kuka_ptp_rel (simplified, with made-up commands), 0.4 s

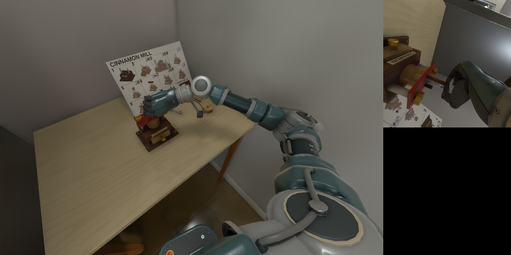R joints 54 53 -55 104 123 -40 -130, 571 -40 185, 76 55 -35, -58 81 2, 0, tips 18 36 106, 19 56 108, 7 44 67, -10 41 61, -21 40 55. Torso joints 676. Base. Camera 124 -34 553, 59 -25 -77, -40 -92 0

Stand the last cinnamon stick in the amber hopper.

PTP_REL {A1 -0.72, A2 -0.18, A3 0.07, A4 -0.12, A5 -0.09, A6 0.19, A7 -0.61}
GRIP(0.1)
